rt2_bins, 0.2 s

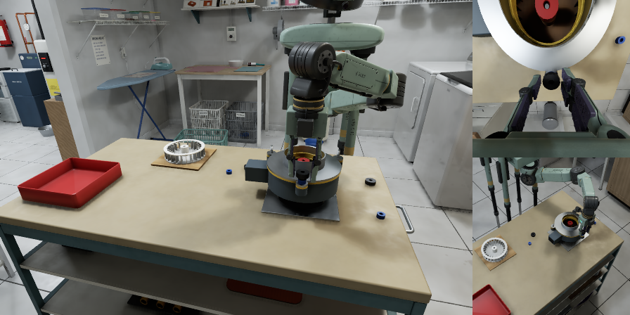R 806 -48 146, 0 0 -100, 4 100 0, 37. Base. Camera 1411 -34 456, -87 -25 -42, -27 96 -3

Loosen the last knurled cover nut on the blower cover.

0 128 128 128 128 128 126 176 128 128 128
